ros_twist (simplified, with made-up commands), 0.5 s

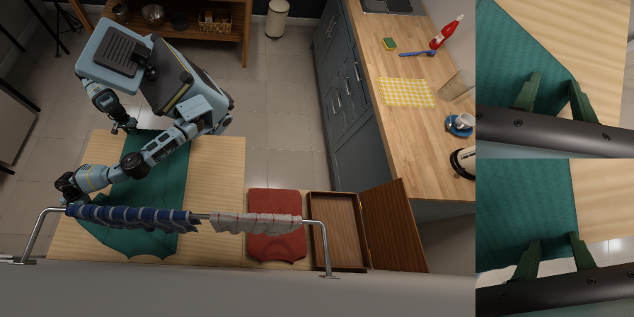R 368 -13 16, 0 1 -100, 80 -59 -1, 42. L 759 302 18, 34 46 -82, 80 -59 0, 43. Base. Camera 271 861 1131, -26 -33 -91, -83 56 4

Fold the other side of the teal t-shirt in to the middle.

right_twist: {linear: {x: -0.001, y: 0.002, z: -0.009}, angular: {x: -0.02, y: 0.00, z: 0.00}}
right_gripper: {position: 0.035}
left_twist: {linear: {x: -0.001, y: 0.003, z: -0.003}, angular: {x: 0.00, y: 0.01, z: 0.00}}
left_gripper: {position: 0.034}
cmd_vel: {linear: {x: 0.000, y: 0.000}, angular: {z: 0.000}}
